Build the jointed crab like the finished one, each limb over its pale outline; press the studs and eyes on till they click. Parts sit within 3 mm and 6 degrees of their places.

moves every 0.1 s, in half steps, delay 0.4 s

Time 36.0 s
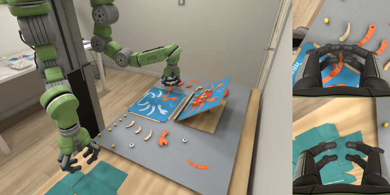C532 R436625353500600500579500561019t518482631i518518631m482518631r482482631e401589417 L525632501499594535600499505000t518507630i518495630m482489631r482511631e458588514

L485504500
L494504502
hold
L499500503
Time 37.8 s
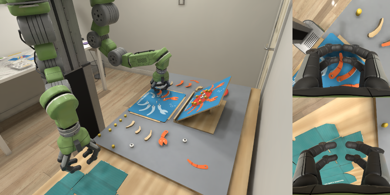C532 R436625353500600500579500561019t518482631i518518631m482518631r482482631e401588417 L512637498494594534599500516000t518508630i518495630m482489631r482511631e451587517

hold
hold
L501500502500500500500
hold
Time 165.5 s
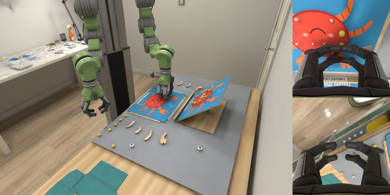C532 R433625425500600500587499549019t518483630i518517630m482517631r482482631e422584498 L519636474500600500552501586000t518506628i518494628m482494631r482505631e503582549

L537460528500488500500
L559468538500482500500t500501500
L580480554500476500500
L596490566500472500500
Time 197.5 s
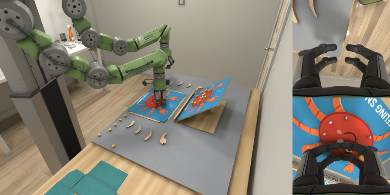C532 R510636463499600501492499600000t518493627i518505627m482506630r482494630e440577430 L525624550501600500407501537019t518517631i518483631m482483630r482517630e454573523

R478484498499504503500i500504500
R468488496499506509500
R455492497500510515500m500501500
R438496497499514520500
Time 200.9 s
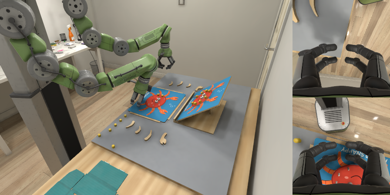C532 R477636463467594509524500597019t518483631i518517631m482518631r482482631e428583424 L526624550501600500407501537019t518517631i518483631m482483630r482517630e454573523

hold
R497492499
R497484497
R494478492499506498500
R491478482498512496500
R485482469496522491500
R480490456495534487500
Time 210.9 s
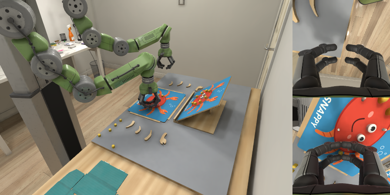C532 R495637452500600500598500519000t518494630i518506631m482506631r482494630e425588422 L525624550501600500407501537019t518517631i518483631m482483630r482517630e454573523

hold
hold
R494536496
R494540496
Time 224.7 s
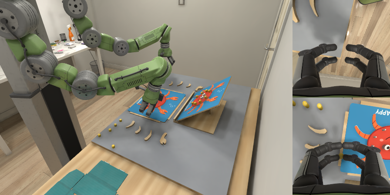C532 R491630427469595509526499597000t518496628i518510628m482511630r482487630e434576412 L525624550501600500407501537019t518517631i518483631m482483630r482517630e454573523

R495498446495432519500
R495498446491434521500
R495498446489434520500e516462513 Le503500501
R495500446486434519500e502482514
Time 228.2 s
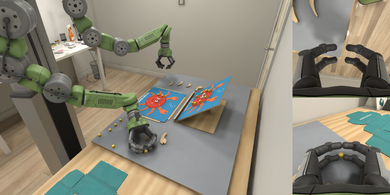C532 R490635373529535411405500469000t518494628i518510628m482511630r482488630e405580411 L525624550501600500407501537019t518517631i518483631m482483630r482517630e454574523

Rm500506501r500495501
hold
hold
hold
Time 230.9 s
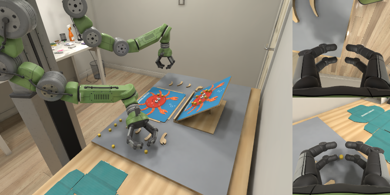C532 R490630373529552419406500466018t518483631i518517630m482517630r482483630e399575409 L525624550501600500407501537019t518517631i518483631m482483630r482517630e454574523

R497502503525496509500
R496502502526496511500e503482497 Le502502499
R496502502526496511500
R496502502526496511500
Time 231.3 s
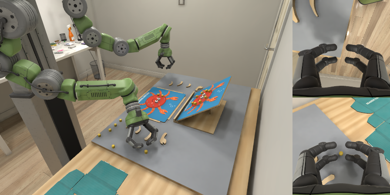C532 R490631375526571434407499463019t518482631i518517630m482517630r482483630e398573408 L525624550501600500407501537019t518517631i518483631m482483630r482517630e454573523

R496502502526496511500
R496502502526496511500e515500494
R498500501526496511500e509506496 Le500494500
R496502502526496511500
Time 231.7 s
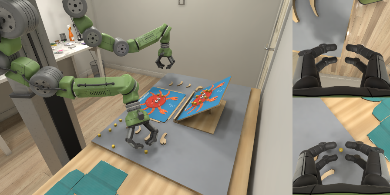C532 R489632376522584450408499460019t518482631i518517630m482517630r482483630e399570407 L525624550501600500407501537019t518517631i518483631m482483630r482517630e454574523

R498502501526496511500
R496506502525496514500
R496504502525496514500
R496504502525496514500
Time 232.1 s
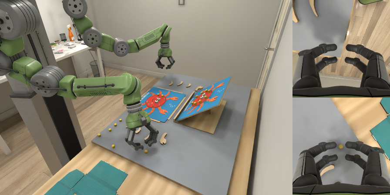C532 R489633377517592465410500457019t518482631i518517630m482517630r482483630e402570406 L526624550501600500407501537019t518517631i518483631m482483630r482517630e454573523

R496502502524496512500
R496502502522496511500
R496502502516498508500
R496500500511498506500
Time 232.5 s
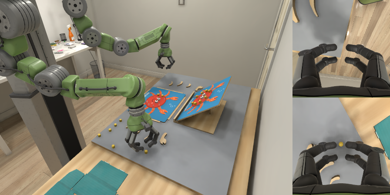C532 R488634378508598483411500454019t518482631i518517630m482517630r482483630e408567403 L525624550501600500407501537019t518517631i518483631m482483630r482517630e454573523

R497500499506498504500
R497500499503500501500
hold
hold
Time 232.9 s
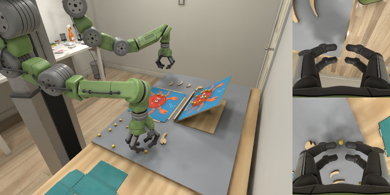C532 R488635379501600498412500452019t518482631i518517630m482517630r482483630e413566401 L526624550501600500407501537019t518517631i518483631m482483630r482517630e454573523

hold
hold
hold
hold
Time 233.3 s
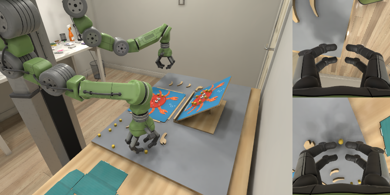C532 R488635379500600500412500452019t518482631i518517630m482517630r482483630e414566401 L525624550501600500407501537019t518517631i518483631m482483630r482517630e454573523

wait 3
R498508501
R496516502
R496518502
R498518501
R500512500
R497508499
hold
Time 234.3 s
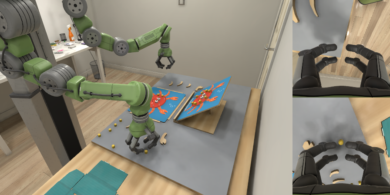C532 R487638379500600500412500452019t518482631i518517630m482517630r482483630e413567401 L525624550501600500407501537019t518517631i518483631m482483630r482517630e454573523

hold
hold
hold
hold
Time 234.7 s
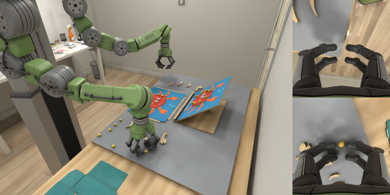C532 R488640379500600500412500452019t518482631i518517630m482517630r482483630e414568401 L526624550501600500407501537019t518517631i518483631m482483630r482517630e454573523

R498498501
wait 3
Rt500506500i500495500m500495500r500505500
hold
Rr500505500
Rt500503500i500495500m500495500r500505500
Rt500498500i500501500m500495500r500505500
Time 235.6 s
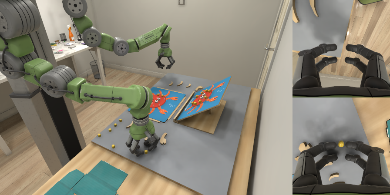C532 R488640379500600500412500452015t518485631i518516631m482516630r482484630e414568401 L525624550501600500407501537019t518517631i518483631m482483630r482517630e454573523

Rr500505500
Ri500501499m500495500r500505500
Rm500495500r500505500
R499498498t500502499i500497499m500499499r500501499
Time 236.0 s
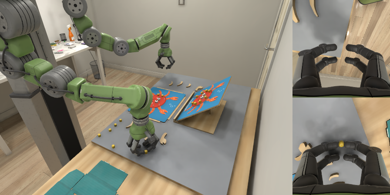C532 R488640379500600500412500452010t518487631i518513631m482511630r482489631e414568401 L525624550501600500407501537019t518517631i518483631m482483630r482517630e454573523

Rt500505498i500494498m500496497r500504497
Rt500506500i500495501m500497500r500503500
Rt500501500i500499500m500498500r500502500
Rt500502499i500496498m500495498r500505498
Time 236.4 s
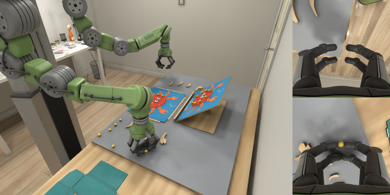C532 R488640379500600500412500452012t518486631i518514630m482507631r482493631e414568401 L525624550501600500407501537019t518517631i518483631m482483630r482517630e454573523

Rt500504496i500492494m500492494r500508494
R497496499t500505496
R497488499t500506497i500491496m500491495r500509495
R498478505502498499500
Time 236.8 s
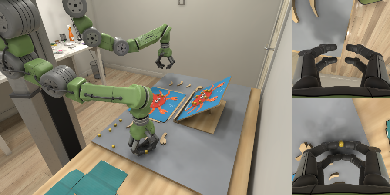C532 R488640379500600500412500452010t518487631i518513631m482507631r482494631e414568401 L525624550501600500407501537019t518517631i518483631m482483630r482517630e454573523

R500470515502494499500i500492497 L497498499
R503468533500484500500i500492496
R503472555501476502500
R507482579501464502500
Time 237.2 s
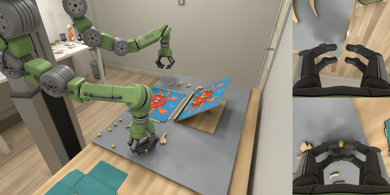C532 R488637380500600500413500451008t518488630i518512630m482506630r482494630e413567401 L526624550501600500407501537019t518517631i518483631m482483630r482517630e454573523

R509490602500452500500
R511498617500446500500
R511500621502446499500
R511500621502446499500
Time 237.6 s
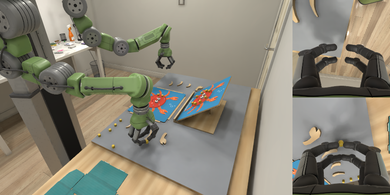C532 R489632391500600500422500437008t518488630i518512630m482506630r482494630e413565404 L525624550501600500407501537019t518517631i518483631m482483630r482517630e454573523

R511498621502444499500
R513498620502444499500
R513500620502446499500
R511502610502450499500
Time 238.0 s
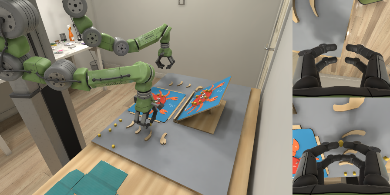C532 R492632417500600499453499412008t518488630i518512630m482506630r482494630e415564409 L525624550501600500407501537019t518517631i518483631m482483630r482517630e454573523

R509502591503458501500
R505502565503470501500
R503504540502482499500
R500504522502490499500
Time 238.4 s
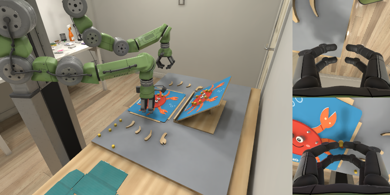C532 R494632442500600499491499400008t518488631i518512630m482506630r482494630e421563417 L526624550501600500407501537019t518517631i518483631m482483630r482517630e454573523

R500504506
hold
R498504496
hold
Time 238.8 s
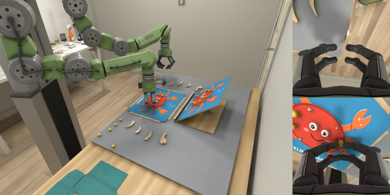C532 R496633453499600499508499400008t518488631i518512630m482506630r482494630e425563422 L526624550501600500407501537019t518517631i518483631m482483630r482517630e454573523

R497500499
hold
hold
R495502498501500497500
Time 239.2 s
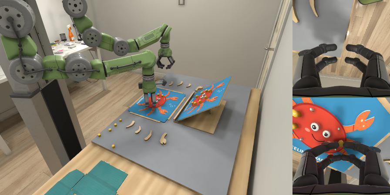C532 R496634453499600500508500400008t518488631i518512630m482506630r482494630e425563422 L525624550501600500407501537019t518517631i518483631m482483630r482517630e454573523

R492508497
R493510499
R497508499
R499506498
R497506499
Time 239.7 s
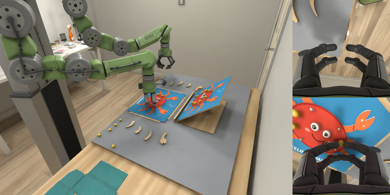C532 R495635453500600500508500400008t518488631i518512630m482506630r482494630e424564421 L526624550501600500407501537019t518517631i518483631m482483630r482517630e454573523

hold
R497500499
hold
hold
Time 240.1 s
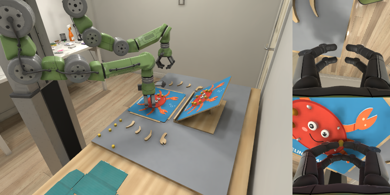C532 R495637452500600500508500400008t518488631i518512630m482506630r482494630e424565422 L525624550501600500407501537019t518517631i518483631m482483630r482517630e454573523

Rt500503499i500496498m500495498r500505498
Rt500500499i500499500m500499500r500501500
Rt500499500i500501500m500501500r500499500
Rt500498500i500502500m500502500r500498500
Rt500498500i500502500m500502499r500498499
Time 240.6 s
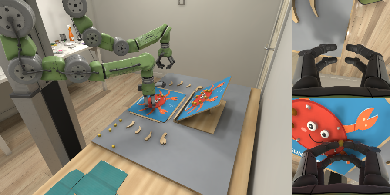C532 R495637453500600500508500400008t518488631i518512630m482506630r482494630e424565422 L525624550501600500407501537019t518517631i518483631m482483630r482517630e454573523

Rt500497500i500503500m500503500r500497500
Rt500497500i500504500m500507500r500492500
Rt500499500i500502500m500507500r500493500
Ri500499500
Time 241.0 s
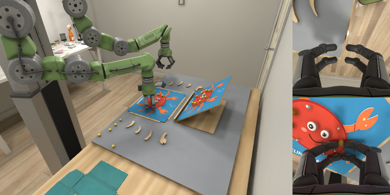C532 R495637453500600500508500400011t518487631i518514631m482508631r482493631e424565422 L525624550501600500407501537019t518517631i518483631m482483630r482517630e454573523

Ri500499500
R499494498i500499500
R501482497
R501480497
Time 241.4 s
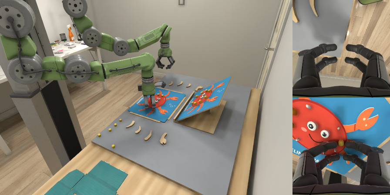C532 R495637453500600500508500400017t518484631i518517631m482514631r482486631e424565422 L525624550501600500407501537019t518517631i518483631m482483630r482517630e454573523

hold
hold
hold
Rt500505500i500495500m500495500r500505500
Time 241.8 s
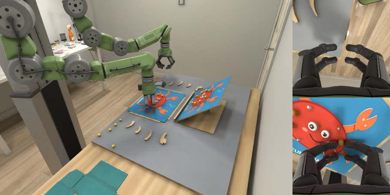C532 R495635452501600500508500400015t518484631i518516631m482515631r482485631e424564421 L525624550501600500407501537019t518517631i518483631m482483630r482517630e454573523

R500500500
Rt500505500i500495500m500495500r500505500
R497500499t500504500i500495500m500495500r500505500
R497502499t500503500i500495500m500495500r500505500
R497504499t500504500i500495500m500495500r500505500
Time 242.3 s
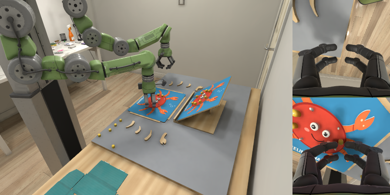C532 R496634453500600500508500400007t518489631i518512631m482512631r482489631e425564422 L525624550501600500407501537019t518517631i518483631m482483630r482517630e454573523

R497510499t500504500i500495500m500496500r500504500
R497518497t500500499i500499499m500499499r500501499
R496530495t500502499i500496498m500495497r500505497
R496538495t500504497i500492496m500491494r500509494
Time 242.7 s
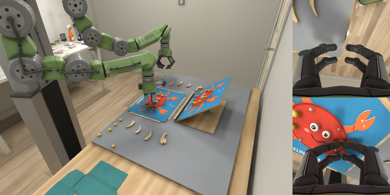C532 R496635453501600500508500400000t518493631i518507631m482507631r482493631e425564422 L525624550501600500407501537019t518517631i518483631m482483630r482517630e454573523

R496536495t500506499i500490497m500490494r500510494
Ri500491498r500510494
Rt500504501
hold
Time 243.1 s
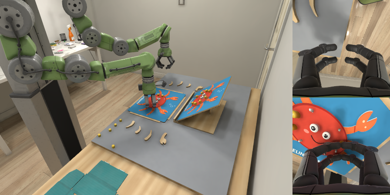C532 R496637453503600501508500400000t518494626i518506626m482506630r482494630e425565422 L525624550501600500407501537019t518517631i518483631m482483630r482517630e454573523

R493526494i500492500
R493508494t500500503i500496502m500496497r500504497
R493488494t500493504i500505504m500505499r500495499
R494484496t500489503i500511503m500511500r500489500
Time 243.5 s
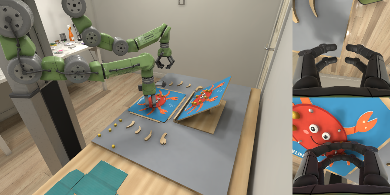C532 R496637453503600501508500400000t518494626i518506626m482506630r482494630e425565422 L525624550501600500407501537019t518517631i518483631m482483630r482517630e454573523

R495484498t500490503i500512502m500511501r500489501
R487484495501506502500t500494501
R481486491500512500500i500504501
R467492483500524500500
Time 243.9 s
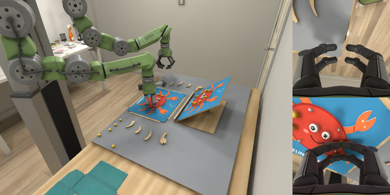C532 R496635453501600500508500400005t518489630i518509629m482509629r482491630e425564422 L526625550500600500407501537019t518517631i518483631m482483630r482517630e454573523

R455496475500536500500r500499500
R438500465501550502500
R423500460501562502500
R418500458500566500500e422522467
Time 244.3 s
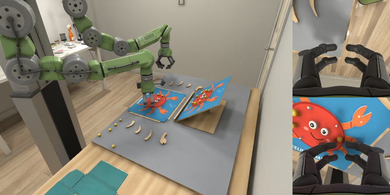C532 R491633450501600500495500400019t518483631i518517631m482517631r482483631e421564420 L525624550501600499407501537019t518517631i518483631m482483630r482517630e454573523

R415500457500568500500e422520467
R415502457499568503500e422514467
R421502459499566503500e425518470 Le503498501
R432506465501556502500e436518475 Le502496499
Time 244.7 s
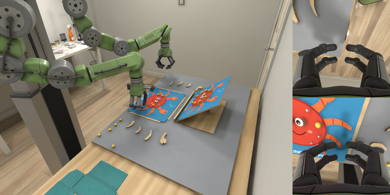C532 R475633442501600501452501412019t518482631i518517631m482517631r482483631e405568413 L525624550501600499407501537019t518517631i518483631m482483630r482517630e454573523

R445508471501544502500e449512480 Le500496500
R461510479499530503500e467508488 Le500496500
R478510488498518501500e482510494 Le500496500
R489508494e493510499 Le500496500
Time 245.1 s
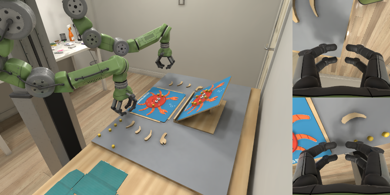C532 R461633435501600501421501439019t518482631i518517631m482517631r482482631e389572406 L525624550501600499407501537019t518517631i518483631m482483630r482517630e454574523

R495504498e500510500 Le500496500
hold
R497500499500500500500
hold
